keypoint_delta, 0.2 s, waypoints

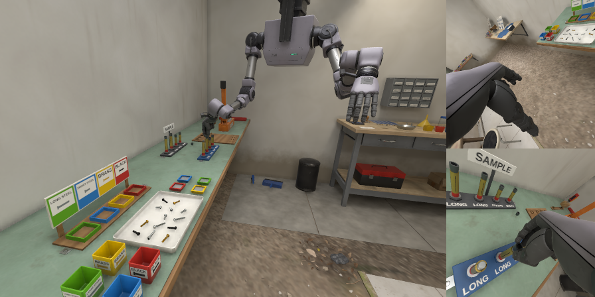R -98 340 1322, 1 100 0, -45 0 89, 17, tips 14 30 125, 22 63 126, 5 62 125, -12 43 56, -28 40 52. L 458 110 740, 0 100 0, 53 0 85, 96, tips 15 12 123, 26 -105 124, 5 -106 125, -16 -106 122, -40 -102 103. Base. Camera 464, 1 31 95, 100 -2 0

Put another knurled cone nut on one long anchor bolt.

R502501500517500506478500495t500496500i500504500m500504500r500498506l501498505 L500500500t500500500
